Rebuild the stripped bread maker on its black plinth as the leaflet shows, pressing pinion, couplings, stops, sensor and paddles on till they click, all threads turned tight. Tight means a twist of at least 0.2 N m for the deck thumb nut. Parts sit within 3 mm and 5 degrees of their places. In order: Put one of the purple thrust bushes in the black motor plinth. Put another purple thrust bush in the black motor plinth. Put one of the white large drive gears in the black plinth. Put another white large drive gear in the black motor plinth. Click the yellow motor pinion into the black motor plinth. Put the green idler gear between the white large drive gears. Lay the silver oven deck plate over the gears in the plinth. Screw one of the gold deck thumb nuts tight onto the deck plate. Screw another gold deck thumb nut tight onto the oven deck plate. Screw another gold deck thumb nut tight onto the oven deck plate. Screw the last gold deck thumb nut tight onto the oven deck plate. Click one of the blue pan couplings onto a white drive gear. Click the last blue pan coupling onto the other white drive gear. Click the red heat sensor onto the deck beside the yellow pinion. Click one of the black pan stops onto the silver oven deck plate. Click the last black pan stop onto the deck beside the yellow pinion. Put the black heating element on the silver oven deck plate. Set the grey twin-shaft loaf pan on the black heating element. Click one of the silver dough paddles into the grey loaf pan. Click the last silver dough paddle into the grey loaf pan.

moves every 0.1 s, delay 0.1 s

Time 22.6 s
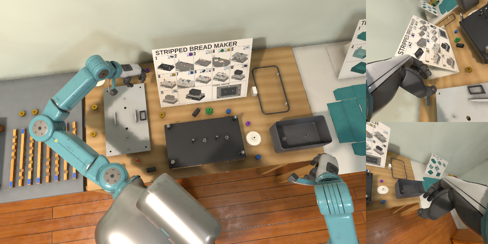C572 R596702280500600500562500578034t515522624i521571626m504571625e605704214 L448751384500600499416500446031t516476624i523430625m506430625e380721323

L505531542501506500500t499502500
L505531542501505500500
L505531542501505501500
L505530542500506501500
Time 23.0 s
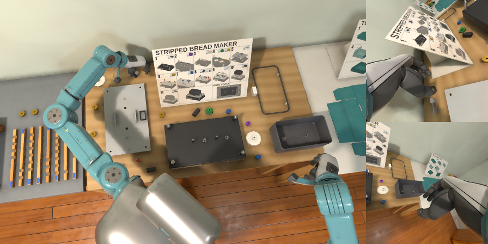C572 R596702280500600500562500578034t515522624i521571626m504571625e605704214 L449765402501600500412500453033t515477624i523429625m506429625e391725334

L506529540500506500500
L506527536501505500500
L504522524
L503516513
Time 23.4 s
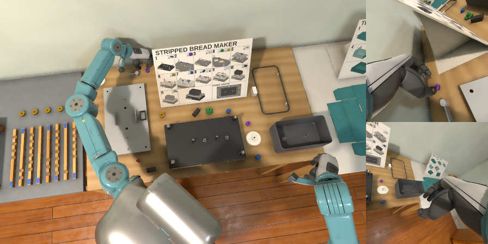C572 R596702280500600500562500578034t515522624i521571626m504571625e605704214 L451777417500600500408500460034t515477624i523429625m506429625e407730344

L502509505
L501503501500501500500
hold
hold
